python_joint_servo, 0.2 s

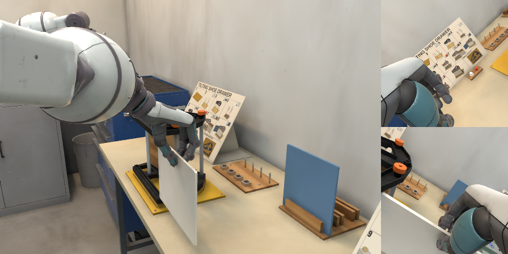R joints 117 70 -113 131 38 -59 78, 621 -262 225, 13 4 -99, 99 2 13, 1, tips 22 47 153, 34 68 154, 9 67 154. L joints 45 83 -17 114 81 -65 12, 619 476 337, 0 0 -100, -97 26 0, 20, tips 21 -38 153, 34 -78 155, 9 -78 154. Torso joints 509. Base. Camera 330 -981 547, 40 87 -30, 91 -42 -1
right.servo_j([2.050, 1.228, -1.964, 2.288, 0.671, -1.024, 1.364])
right.gripper.move(0.001)
right.move_thumb(0.022, 0.047, 0.153)
right.move_index(0.034, 0.068, 0.154)
right.move_middle(0.009, 0.067, 0.154)
left.servo_j([0.790, 1.450, -0.291, 1.986, 1.408, -1.136, 0.215])
left.gripper.move(0.020)
left.move_thumb(0.021, -0.038, 0.153)
left.move_index(0.034, -0.078, 0.155)
left.move_middle(0.009, -0.078, 0.154)
torso.move(0.509)
base.move(0.000, 0.000, 0.000)

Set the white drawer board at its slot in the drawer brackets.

right.servo_j([2.050, 1.214, -1.959, 2.294, 0.668, -1.047, 1.371])
right.gripper.move(0.000)
right.move_thumb(0.024, 0.067, 0.146)
right.move_index(0.032, 0.058, 0.151)
right.move_middle(0.008, 0.059, 0.150)
left.servo_j([0.788, 1.453, -0.291, 1.988, 1.409, -1.133, 0.216])
left.move_thumb(0.021, -0.038, 0.154)
left.move_middle(0.009, -0.079, 0.154)
